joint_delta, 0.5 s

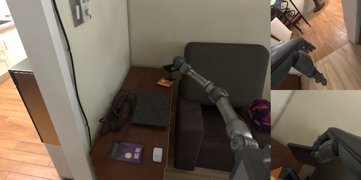R joints 24 92 52 18 -48 60, 485 -1104 941, 25 -67 -70, 13 -69 71, 8, tips 18 45 147, 27 70 149, 7 71 149, -12 51 66, -26 49 60. L joints 44 19 103 16 -108 16, 728 265 635, 0 0 -100, -100 0 0, 114, tips 18 13 147, 25 -124 148, 5 -125 149, -15 -125 145, -33 -123 122. Torso joints 352. Camera 516 510 1719, 18 -81 -56, -98 -20 -3

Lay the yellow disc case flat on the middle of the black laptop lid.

R343539595528463655492t504537482i497480492m499483492r500500500l500500500
